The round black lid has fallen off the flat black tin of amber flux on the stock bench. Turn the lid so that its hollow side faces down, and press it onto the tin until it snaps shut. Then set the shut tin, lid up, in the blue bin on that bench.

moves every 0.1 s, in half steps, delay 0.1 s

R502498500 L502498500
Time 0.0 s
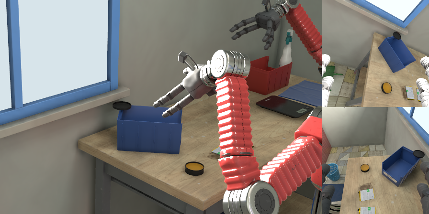C522 R587620728436548440430498572126t518426647i518574647m482574647r482426647e679651752 L518627595451556567553458574126t518574647i518426647m482426647r482574647e560662512

hold
Le491510513
Le485518522
L500496498e483518525
Le485516522
Le483518525
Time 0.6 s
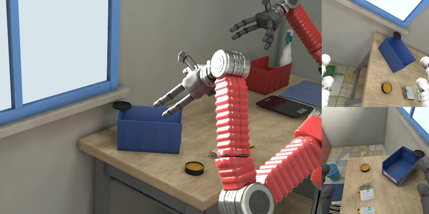C522 R587620728436548440430498572126t518426647i518574647m482574647r482426647e679651752 L518627595451556567553458574126t518574647i518426647m482426647r482574647e558664516

Le482518527
Le482518529
Le482518529
L498502509t500496500i500504500m500504500r500496500
L494508524499500502500t500493500i500507500m500507500r500493500
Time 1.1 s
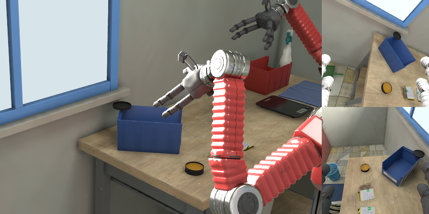C522 R587620728436549440430498572126t518426647i518574647m482574647r482426647e679651752 L518627595451556567553458574126t518574647i518426647m482426647r482574647e554668523

L486516545497500505500t500491500i500509500m500509500r500491500
L479524567496500507500t500490500i500510500m500510500r500490500
L472530585496502509500t500491500i500510500m500510500r500490500e491482504
L468534596496502509500t500493500i500504500m500504500r500496500e485472506
L470534594496502509500t500495500i500504500m500504500r500496500e482466509
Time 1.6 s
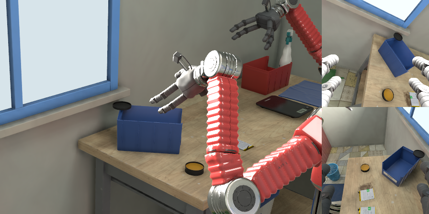C522 R587620728436549440430498572126t518426647i518574647m482574647r482426647e679651752 L513633609449556565555463575105t518560647i518440647m482440647r482560647e552665523

L471534590497502511500t500501500i500501500m500501500r500499500e472490536
L471530590497502511500t500495502i500518501m500518501r500482501e461518567
L470532596498502509500t500503500i500501500m500501500r500499500e460524580
L469534600496502509500t500499499i500500499m500500499r500500499e464522581
R501496498 L469536600497502511500i500494499m500494499r500506499
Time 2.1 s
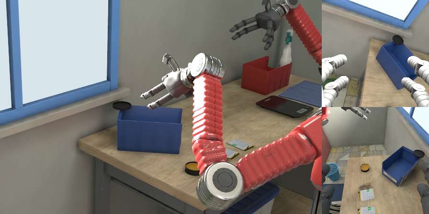C522 R587620728436549440430498572126t518426647i518574647m482574647r482426647e679652752 L504643634445555563559471576088t518555648i518451648m482451648r482549648e544664535

L469536600497502511500t500498499i500498499m500498499r500502499
L467538601497500511500
L465536601495500512500
L469534598497502511500
L469536600497502511500
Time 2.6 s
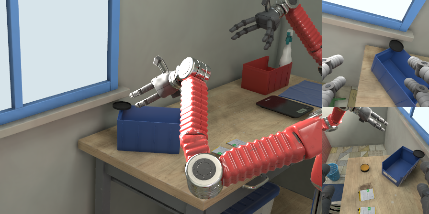C522 R587620728436549440430498572126t518426647i518574647m482574647r482426647e679651752 L495653660441553561562480576094t518555646i518445646m482445646r482555646e538670558

L467536601497500511500
L467536601494500510500
L469536600494502510500
L469536598497502511500
L469536598497502511500
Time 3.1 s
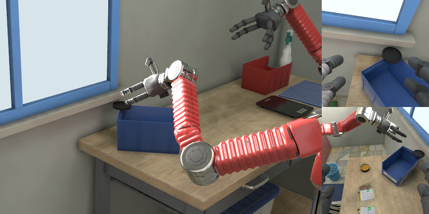C522 R587620728436549440430498572126t518426647i518574647m482574647r482426647e679651752 L487663687438551559564490576094t518555646i518445646m482445646r482555646e538673582

L470534596496500509500
L471532592496500509500
L476528578496502509500
L483518556498502507500e508480548
L488510536499500504500e504480532
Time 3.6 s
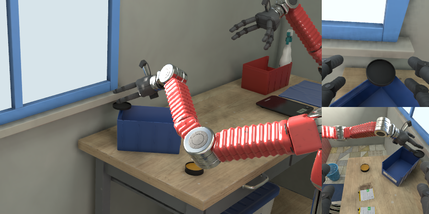C522 R587620728436549440430498572126t518426647i518574647m482574647r482426647e679651752 L479673711434548558565498576094t518555646i518445646m482445646r482555646e541671603

L494502516
hold
L501496498
hold
Rt500502500i500498500m500498500r500502500 L500502500
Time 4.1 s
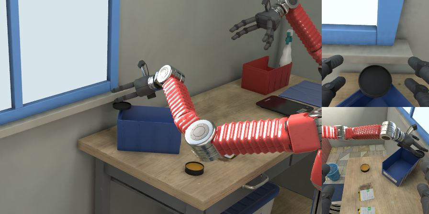C522 R587620728436549440430498572126t518426647i518574647m482574647r482426647e679651752 L477675716433547558565500576094t518555646i518445646m482445646r482555646e542669607

Rt500506500i500494500m500494500r500506500 L495516505e498494500
Rt500509500i500491500m500491500r500509500 L488528511e499490504
Rt500510500i500490500m500490500r500510500 L483534514e505496511
Rt500509500i500490500m500490500r500510500 L485536516
Rt500507500i500496500m500496500r500504500 L488528511
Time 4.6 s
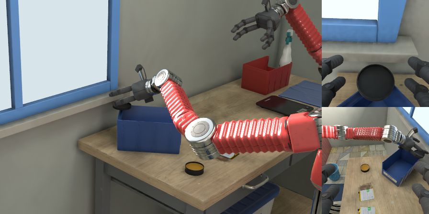C522 R587620728436549440430498572112t518436647i518564647m482564647r482436647e679651752 L474680718433547558565500576094t518555646i518445646m482445646r482555646e542667609

Rt500505500i500496500m500496500r500504500 L492518508
Rt500497500
Rt500506502i500480501m500480501r500520501
Rt500498500i500500499m500500499r500500499
Rt500502499i500502499m500502499r500498499
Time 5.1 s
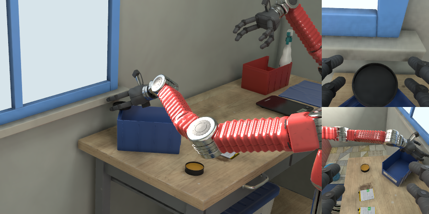C522 R587620728436549440430498572096t518442648i518554647m482554647r482446647e679651752 L472685720433547558566500576094t518555646i518445646m482445646r482555646e544668611

hold
hold
R503494497 L501494498
Ri500501500m500501500r500499500
hold
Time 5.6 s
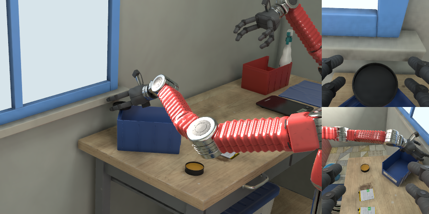C522 R587620728436548440430498572096t518444647i518555647m482555647r482445647e679651752 L472685720433547558565500576094t518555646i518445646m482445646r482555646e544668611

hold
Lt500496500i500503500m500503500r500497500
Lt500493500i500507500m500507500r500493500
Lt500490500i500510500m500510500r500490500
Lt500491500i500511500m500511500r500489500
L502496500t500493500i500511500m500511500r500489500
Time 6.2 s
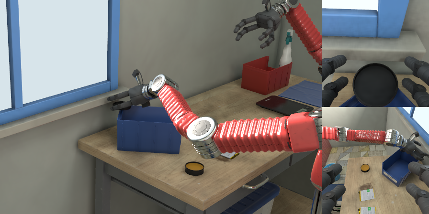C522 R587619728436549440430498572096t518444647i518556647m482556647r482444647e679651752 L472685720433547558565500576081t518548646i518451646m482451646r482549646e543668611

Lt500495500i500506500m500506500r500494500
Lt500495500i500505500m500500501r500500501
Lt500503500i500505500m500506500r500494500
Lt500497500i500514499m500517499r500483499
Lt500488499i500525495m500529495r500471495
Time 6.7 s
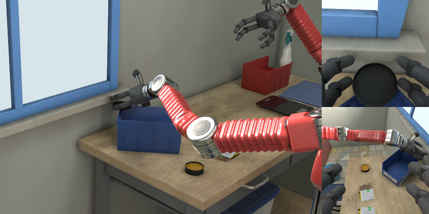C522 R587620728436549440430498572096t518444647i518556647m482556647r482444647e679651752 L472685720433547558565500576062t518540646i518462646m482457647r482543647e543668611

Lt500478496i500532490m500539490r500461490
Lt500505501i500489502m500505500r500495500
R501498496 L505494495t500509502
R496504491497502503500 L517486486i500476505m500506499r500494499
R489514482493504506500 L527470475502500500500m500508499r500492499
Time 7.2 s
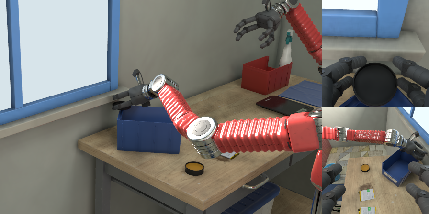C522 R587620728436548440430498572096t518444647i518556647m482556647r482444647e679651752 L473684720433547558565500576047t518536647i518473646m482458647r482542647e543668611

R485522473492506510500 L537448466506502492500m500509499r500491499
R480528468489508513500 L540426463513502485500m500510499r500490499
R473536459485510516500 L537408466517504477500m500511499r500489499
R468542454484510518500 L532402471520504470500m500512499r500488499
R465546451484512518500 L531408474523504468500m500513499r500487499
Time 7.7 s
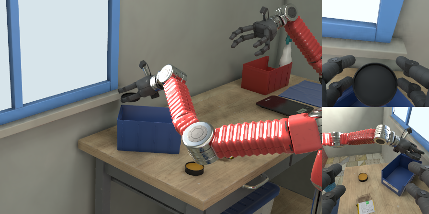C522 R582626721429537440435498576096t518444647i518556647m482556647r482444647e681662750 L481671712439549562566488574058t518537647i518463647m482458647r482542647e539667600

R465544451484512518500 L533428473523504468500m500514499r500486499
R465546449482512519500 L536448472523504468500m500515498
R465546449482512519500 L538464472523504468500r500485498
R465546451482512519500 L539484474521504470500m500516498r500484498
R465546451482512519500 L541492473521506470500m500517498r500483498
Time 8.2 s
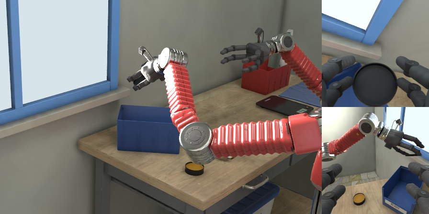C522 R572638708418515444444500583096t518444647i518556647m482556647r482444647e683681743 L491654706456550574560454566059t518537647i518463647m482458647r482542647e536665593

R467546450484512518500 L543502473521506470500m500518498r500482498
R467546448484512520500 L543508473523504468500m500519498r500481498
R467542450484512518500 L543512475523504468500r500480497e517548467
R468540454483510516500 L543514475523504470500m500520497
R474534461487508515500 L543514475521504470500m500521497r500479497
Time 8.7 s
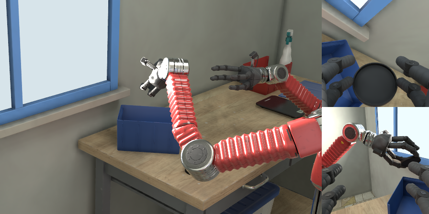C522 R562650696412492453453504588096t518444647i518556647m482556647r482444647e682700728 L502655699472544586545427552059t518537647i518463647m482458647r482542647e538675584

R480528468489508513500 L543514473521504470500m500522497r500478497
R484520475492506508500 L543514473523504470500m500523496r500477496
R490512484495504505500 L543514475523504470500
L544514477523506470500m500524496r500476496
L544514477521506470500m500525496r500475496
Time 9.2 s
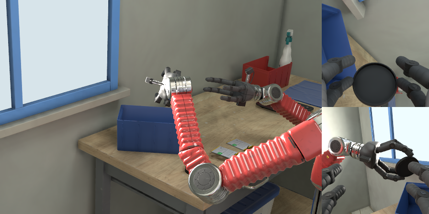C522 R556657689411480460457508590096t518444647i518556647m482556647r482444647e680709717 L513659693486531594523409534059t518537647i518463647m482458647r482541647e545687574

R502498500 L543514475521504470500m500526495r500474495
L545514474523504468500
L545514474523504470500m500527495r500473495
L544514477521504470500m500528494r500472494
L546516476523504470500m500529494
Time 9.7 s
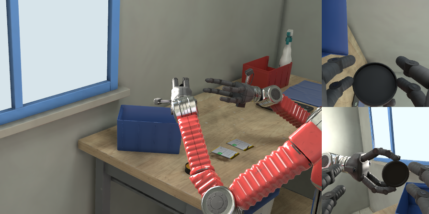C522 R556657689411479460458508590096t518444647i518556647m482556647r482444647e680710716 L525663686496514599496401514059t518537647i518463647m482459647r482541647e555699565

L544514477521504470500r500471494e557548480
L540514478520504472500m500530494r500470494
L535510481517504477500m500531493
L527508485514504482500r500469493
L518504489510502489500m500532493r500468493
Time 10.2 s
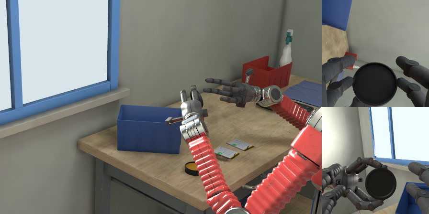C522 R556657689411479460458508590096t518444647i518556647m482556647r482444647e680710716 L536667681501496600471404496059t518537647i518463647m482459647r482541647e569710559

L509500496505500495500m500533493
Lm500534492r500467492
Lr500466492
Lm500535492
R497498497 Lm500535491r500465491
R485502491 Lm500536491r500464491
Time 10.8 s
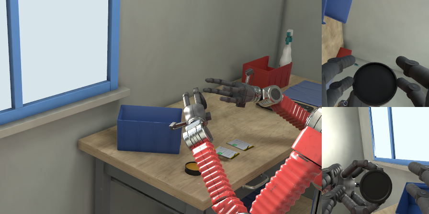C522 R556657689411479460458508590096t518444647i518556647m482556647r482444647e680710716 L538668679501491600466406492059t518537647i518463647m482459647r482541647e572713558

R471508484 Lm500537491
R459514477500498498500 Lm500537490r500463490
R455514476 Lm500538490
R462512480 Lr500462490
R476508485 Lm500539489r500461489
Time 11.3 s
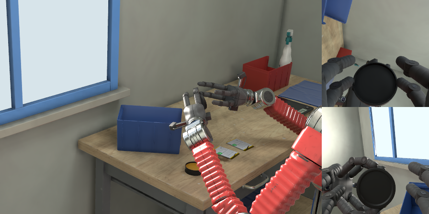C522 R548660685411480459457509590096t518444647i518556647m482556647r482444647e673710713 L538668679501491600466406492059t518537647i518463647m482459647r482541647e572713558

R490502492
Lm500540489r500460489
Lr500459488
Lm500541488
Rt500503500i500497500m500497500r500503500 Lr500458488
Rt500507500i500494500m500494500r500506500
Rt500509500i500491500m500491500r500509500
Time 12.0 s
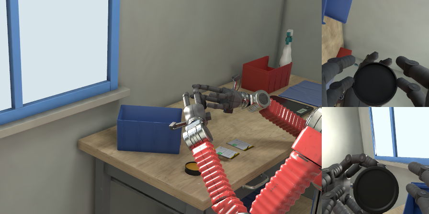C522 R545661683411480459457509590095t518444647i518556647m482556647r482444647e670710712 L538668679501491600466406492059t518537647i518463647m482459647r482541647e572713558

Rt500510500i500489500m500489500r500511500
Ri500489500m500489500r500511500
Rt500505500i500489500m500489500r500511500
Rt500504500i500495500m500500501r500505500
Rt500506500i500495500m500501500r500499500
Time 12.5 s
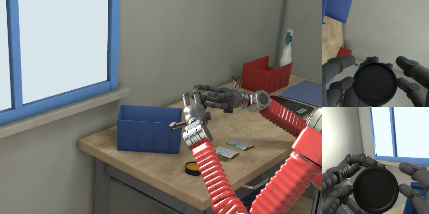C522 R545661683411480459457509590068t518457647i518541647m482543647r482457647e670710712 L538668679501491600466406492059t518537647i518463647m482459647r482541647e572713558

Rt500504500r500499500
Rt500501500i500498500m500499500r500502500
Rt500509498i500485497m500483498r500518498
Rt500521495i500469491m500466493r500535492
Rt500529491i500459484m500454486r500547485
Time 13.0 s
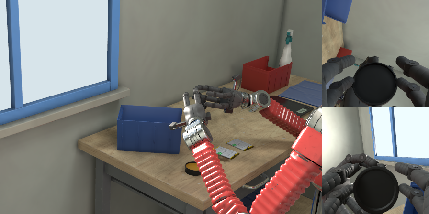C522 R545661683411480459457509590054t518463646i518533646m482543647r482458647e670710712 L538668679501491600466406492059t518537647i518463647m482459647r482541647e572713558

Rt500493502i500513503m500493500r500505500
Rt500482505m500492500r500506500
Rm500491500r500507500
Rm500489500r500509500
Rm500487499r500510499
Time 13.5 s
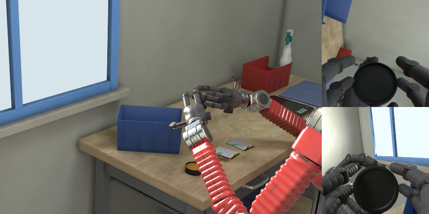C522 R545662683411480459457509590050t518466647i518532646m482543647r482458647e670710712 L538668679501491600466406492059t518537647i518463647m482459647r482541647e572713558

Ri500502500m500486499r500512499
Rm500485499r500513499
Rm500484498r500514499
Rm500483498r500515499
Rm500482498r500516498
Rm500481498r500517498 Lt500503499i500497500m500539489r500461489
R502496500m500480497r500518498 L502498501t500507500i500493500m500535491r500465491
R504496501m500479497r500519497 L504496501t500510500i500490500m500532493r500468493
Rm500478497r500520497 L504496501t500511500i500489500m500527495r500473495
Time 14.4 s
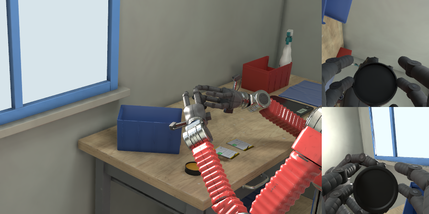C522 R545662683411480459457509590056t518464647i518536647m482542647r482458647e671710712 L538668679501491600466406492068t518542647i518459647m482459647r482541647e572713558

R504494499m500477496r500522497 L504496501i500491500m500525496r500475496
R504494499m500476496 L504496501i500495500m500523497r500477497
R504496501m500475496r500523496 Lm500521497r500478497
R504496501m500474495r500524496 L504498501m500519497r500480497
R509494502m500473495r500525496 L503498495m500517498r500482498
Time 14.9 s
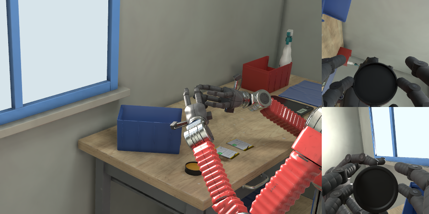C522 R546661683411480459457509590056t518464647i518536647m482542647r482458647e671710712 L539667680501491600466406492086t518551647i518449647m482459647r482542647e572713558

R520490507502500500500m500472494r500526495 L497500480m500515498r500484498
R529492509505498495500m500472494r500527495 L486506458m500513499r500485498
R527504502511494487500m500471494r500529494 L473512432497502505500m500497501r500491499
R516522488518490481500m500471493r500530494 L459512417494506510500m500481501r500511501
R501534479523486476500m500470493r500531493 L443510411489510515500m500480501r500520502e490476451
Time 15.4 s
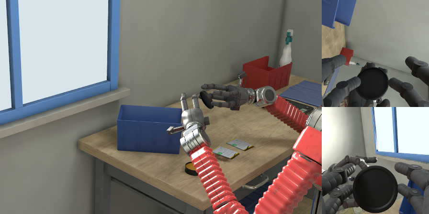C522 R551662684411488456455506589056t518464647i518536647m482541647r482458647e675709716 L535669670502493600468406494086t518551647i518449647m482467647r482529646e573711551

R494540475522486474500m500469493r500532493 L435508413487512522500m500486500r500519501
R491542473522486474500m500468493 L430504416484516527500r500512500
R490542469524486473500m500468492r500534492 L429502419482518529500m500497499r500506499
R489542472524486473500m500467492 L435502429480516530500
R490544469524486471500m500466491r500535491 L446502439480516530500
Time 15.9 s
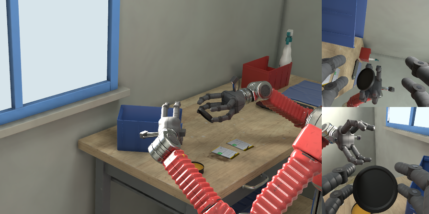C522 R549674677418518446445500583056t518464647i518536647m482541647r482458647e670701723 L518672648515508599489401510086t518551647i518449647m482449647r482551647e567702541

R490542469524486473500m500465491r500536491 L457502449480516530500
R490540469524484473500r500537490 L465502457480516530500
R490542469524486473500m500464490r500538490 L471502468480516530500
R490542469524486473500m500463490r500539489 L477500473480518530500
R490542469524486473500 L482500476480518530500
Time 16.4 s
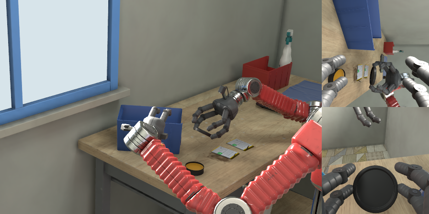C522 R546687669434549443434497575056t518464647i518536647m482541647r482458647e659692725 L508674636524530592518405526086t518551647i518449647m482449646r482552647e556690538

R491542471522486474500m500462489r500540488 L484502477480516530500
R494546475521488476500m500461489r500541488 L485502481482514527500
R497546480519490479500m500460488 L487500482483512525500
R499538486515492484500r500542488 L490498486488510517500
R500524492508494490500m500459488r500543487 L496498491493506512500
